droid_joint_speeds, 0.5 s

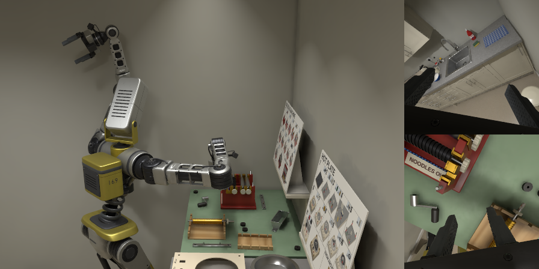R joints 100 70 -89 120 -87 93 55, 389 -285 1012, 12 0 -99, -8 -100 -1, 47. L joints 150 -9 12 43 14 104 120, -21 277 1625, -78 46 -42, 59 31 -75, 110. Torso joints 408. Base. Camera -906 -1544 1806, 65 70 -29, 73 -68 -1

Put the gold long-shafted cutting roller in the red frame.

[-0.23, 0.69, -0.09, 0.52, -0.09, -0.08, 1.01, 0.50, 0.00, 0.00, 0.00, -0.01, 0.00, 0.00, 0.00, 0.00, -0.001, 0.000, 0.000, 0.000]
